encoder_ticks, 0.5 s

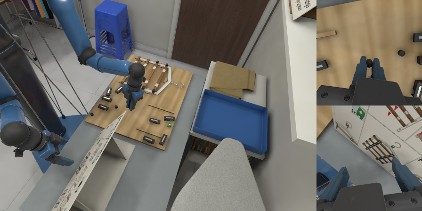R joints 30 -13 134 26 -111 -68, 365 -275 136, 33 29 -90, 75 -66 6, 94. L joints -12 13 96 13 -110 -94, 484 81 69, -7 -20 -98, -93 36 -1, 15. Torso joints 670. Base. Camera 770 -511 920, -14 60 -78, 94 33 8
2394,1904,3576,2348,786,1275,94,1909,2194,3145,2195,794,974,15,670,0,0,2048

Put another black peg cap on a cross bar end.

2393,1904,3576,2348,786,1275,94,2133,2129,3231,2180,756,763,0,670,0,0,2048
